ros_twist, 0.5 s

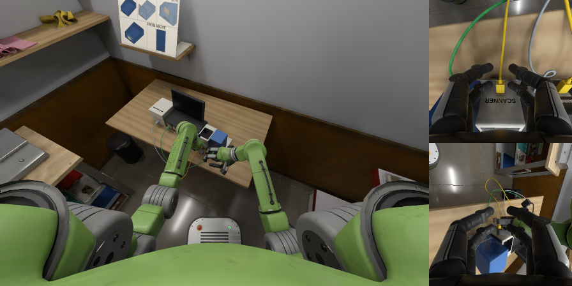R 412 23 163, 19 68 -71, 24 66 71, 21, tips 18 -18 147, 18 19 147, -18 18 147, -18 -18 146. L 544 95 43, 19 -13 -97, 54 84 -1, 26, tips 18 21 146, 18 -21 147, -18 -22 146, -18 22 146. Base. Camera 102 0 807, 53 0 -84, 0 -100 0

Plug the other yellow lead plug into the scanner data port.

right_twist: {linear: {x: -0.001, y: 0.000, z: 0.000}, angular: {x: 0.00, y: 0.00, z: 0.00}}
right_gripper: {position: 0.021}
right_thumb: {thumb_x: 0.000, thumb_y: 0.000, thumb_z: 0.000}
right_index: {index_x: 0.000, index_y: 0.000, index_z: 0.000}
right_middle: {middle_x: 0.000, middle_y: 0.000, middle_z: 0.000}
right_ring: {ring_x: 0.000, ring_y: 0.000, ring_z: 0.000}
left_twist: {linear: {x: -0.067, y: 0.059, z: 0.169}, angular: {x: 0.00, y: 0.00, z: 0.00}}
left_gripper: {position: 0.026}
left_thumb: {thumb_x: 0.000, thumb_y: 0.000, thumb_z: 0.000}
left_index: {index_x: 0.000, index_y: 0.000, index_z: 0.000}
left_middle: {middle_x: 0.000, middle_y: 0.000, middle_z: 0.000}
left_ring: {ring_x: 0.000, ring_y: 0.000, ring_z: 0.000}
cmd_vel: {linear: {x: 0.000, y: 0.000}, angular: {z: 0.000}}
